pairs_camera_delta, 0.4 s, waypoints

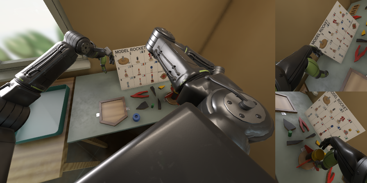R 266 -21 658, 0 55 83, -69 -60 40, 53, tips 15 13 124, 24 81 125, 6 80 125, -10 40 66, -21 39 59. L -164 -142 575, 0 56 83, -30 79 -53, 62, tips 15 -8 125, 24 -85 126, 7 -85 126, -10 -40 66, -22 -39 60. Base. Camera 674, 0 -55 -83

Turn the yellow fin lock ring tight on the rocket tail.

R: position x=+0 y=+0 z=+0 rotation rx=+0.0 ry=+0.2 rz=+0.3 grip=-12 thumb thumb_x=+0 thumb_y=+6 thumb_z=+0 index index_x=+0 index_y=-6 index_z=+0 middle middle_x=+0 middle_y=-6 middle_z=+0 ring ring_x=+0 ring_y=+0 ring_z=-1 little little_x=+0 little_y=+0 little_z=+0 | L: position x=+0 y=+0 z=+0 rotation rx=+0.1 ry=+0.0 rz=+0.0 grip=+1 thumb thumb_x=+0 thumb_y=+0 thumb_z=+0 middle middle_x=+0 middle_y=-1 middle_z=+0 ring ring_x=+0 ring_y=+0 ring_z=+0 little little_x=+1 little_y=+0 little_z=-1
